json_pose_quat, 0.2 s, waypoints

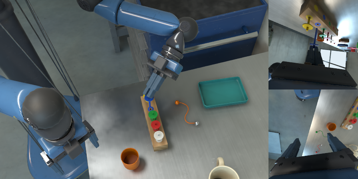R 569 -58 1070, 0 0 -100, 0 100 0, 94. L 507 228 979, 15 -85 -51, 98 18 0, 5. Base. Camera 914 -74 1728, -49 30 -82, 64 76 -10
{"right": {"position": [0.569, -0.058, 1.070], "rotation": [0.000, 0.000, -1.000, 0.000], "gripper": 0.094}, "left": {"position": [0.507, 0.228, 0.979], "rotation": [0.380, 0.557, 0.667, -0.317], "gripper": 0.005}, "base": [0.000, 0.000, 0.000]}

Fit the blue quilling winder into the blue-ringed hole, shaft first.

{"left": {"position": [0.508, 0.229, 0.970], "rotation": [0.378, 0.558, 0.668, -0.315], "gripper": 0.000}}
